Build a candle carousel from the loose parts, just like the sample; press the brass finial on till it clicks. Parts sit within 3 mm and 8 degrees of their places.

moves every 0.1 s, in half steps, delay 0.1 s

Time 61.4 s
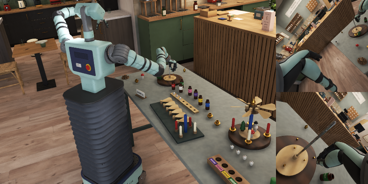C527 R558701732500600500594500533000t513537604i518544605m503541605e523664650 L415617809500600500411500454080t513510603i518411604m503410605e342577747

Le492530516
Le495528516
Le496526514
Le499524513
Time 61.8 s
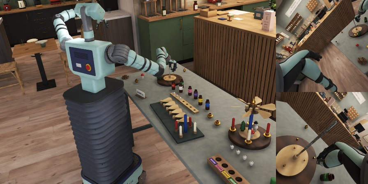C527 R558701732500600500594500533000t512536604i518544605m503541605e523664650 L414617809500600500411500453080t513510603i518411604m503410605e340584750

Le498522511
hold
hold
hold
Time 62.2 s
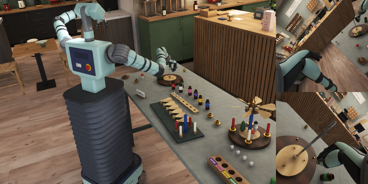C527 R558701732500600500594500533000t512536604i518544605m503541605e523664650 L414617809500600500412500453080t513510603i518411604m503410605e340586751

L500516488500492500500
L502538482500482500500
L502558475500472500500e481496488
L500574469500466500500e484490488
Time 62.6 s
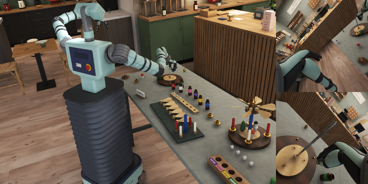C527 R558701732500600500594500533000t512536604i518544605m503541605e523664650 L415626806500600500418500442080t513510603i518411604m503410605e336586750

L501578468500462500500e492490490
L501580468500462500500e502492497
L501580468500462500500
L502578471500464500500
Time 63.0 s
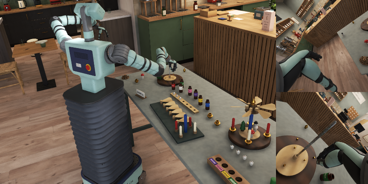C527 R558701732500600500594500533000t512536604i518544605m503541605e523664650 L415644799500600500438500421080t513510603i518411604m503410605e335585749

L502580471500464500500
L501580468500462500500
L501580468500460500500e546504521
L500578469501462498500e553508524
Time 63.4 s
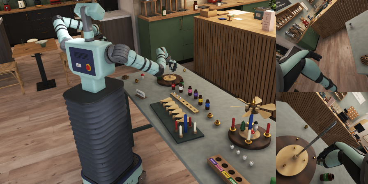C527 R558701732500600500594500533000t512536604i518544605m503541605e523664650 L415660794499600500459500409080t513510603i518411604m503410605e343584752

L502580471501462498500e565508524
L502580471500462500500e576514526
L500580469500462500500e578524526
L499558476501470498500e557526519
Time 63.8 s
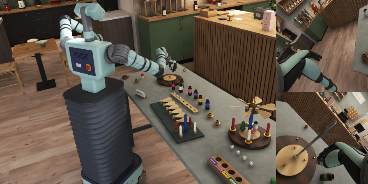C527 R558701732500600500594500533000t512536604i518544605m503541605e523664650 L416679788499600500487500401080t513510603i518411604m503410605e358587757

L500524486e522516509
hold
L497496498
hold
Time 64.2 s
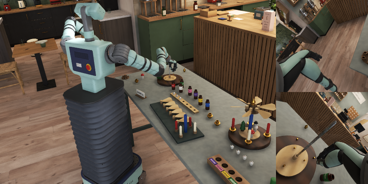C527 R558701732500600500594500533000t512536604i518544605m503541605e523664650 L416685785500600500496500400080t513510603i518411604m503410605e361589759

hold
hold
L500496500
L502496501
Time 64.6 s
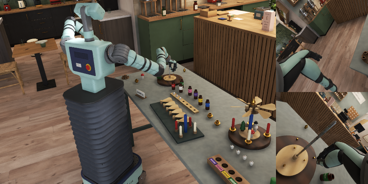C527 R558701732500600500594500533000t512536604i518544605m503541605e523664650 L416685786500600500496500400080t513510603i518411604m503410605e361589759

hold
L499496497
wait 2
L498496499
L491492506501498498500
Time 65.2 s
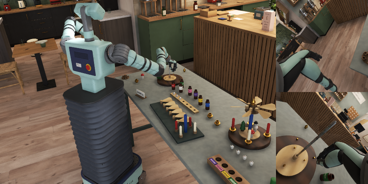C527 R558701732500600500594500533000t512536604i518544605m503541605e523664650 L416685786500600500496500400080t513510603i518411604m503410605e361589759

L478482517505498496500
L464474527509498494500
L449466536511498493500
L434460541515496491500
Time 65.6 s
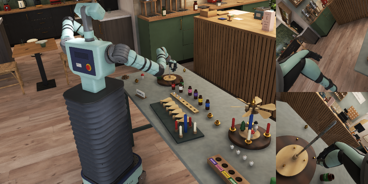C527 R558701732500600500594500533000t512536604i518544605m503541605e523664650 L409680792504600506498506400080t513510603i518411604m503410605e350589756

L422460538517494487500e406506469
L416462532517496485500e398514460
L414468524518496483500
L417476512517496480500
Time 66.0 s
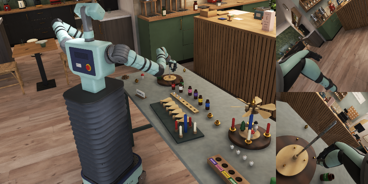C527 R558701732500600500594500533000t512536604i518544605m503541605e523664650 L394673799514598517502517401080t513510603i518411604m503410605e326593747

L426490498517496477500e395570434
L443500486518498476500e409588431
L460508482518496476500e421610430
L476516485519494474500e447626438
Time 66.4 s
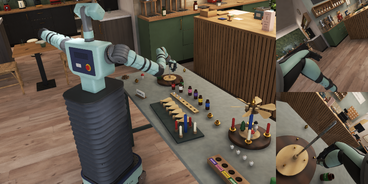C527 R558701732500600500594500533000t512536604i518544605m503541605e523664650 L379671799530591530509529405080t513510603i518411604m503410605e305613731

L501528491519490474500e474646451
L536536492516492475500e505656470
L568536489513496475500e532652487
L591526484510500476500e552634497
